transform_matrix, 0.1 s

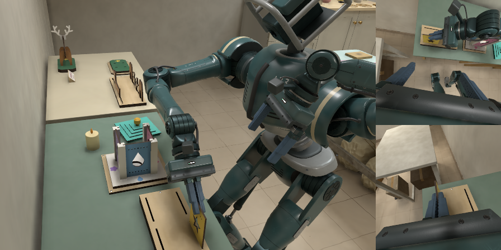R 451 201 113, 12 74 -66, 99 -17 0, 3. L 296 211 270, 39 -20 -90, -29 -95 9, 110. Base. Camera 774 667 671, -44 -74 -50, -87 48 6
right matrix: 0.114 0.986 0.124 0.451 0.645 -0.169 0.745 0.201 0.755 -0.004 -0.655 0.113; gripper: 0.003
left matrix: 0.876 -0.288 0.386 0.296 -0.225 -0.953 -0.200 0.211 0.426 0.088 -0.900 0.270; gripper: 0.110
base: 0.000 0.000 0.000

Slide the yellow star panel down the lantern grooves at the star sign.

right matrix: 0.114 0.986 0.124 0.451 0.645 -0.169 0.745 0.201 0.755 -0.004 -0.655 0.116; gripper: 0.000
left matrix: 0.876 -0.289 0.387 0.296 -0.226 -0.953 -0.200 0.210 0.426 0.088 -0.900 0.270
